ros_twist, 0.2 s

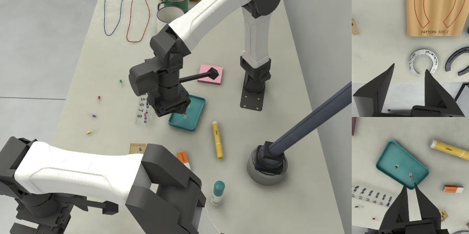R 261 -109 58, 1 1 -100, -71 71 0, 20. L 394 296 113, 2 1 -100, 2 100 1, 75. Camera 133 476 806, 15 -59 -80, -97 -24 0

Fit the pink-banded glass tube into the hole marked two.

right_twist: {linear: {x: 0.145, y: 0.045, z: 0.029}, angular: {x: 0.02, y: -0.02, z: -0.18}}
right_gripper: {position: 0.020}
left_twist: {linear: {x: 0.000, y: 0.000, z: 0.000}, angular: {x: 0.00, y: 0.00, z: 0.00}}
left_gripper: {position: 0.075}
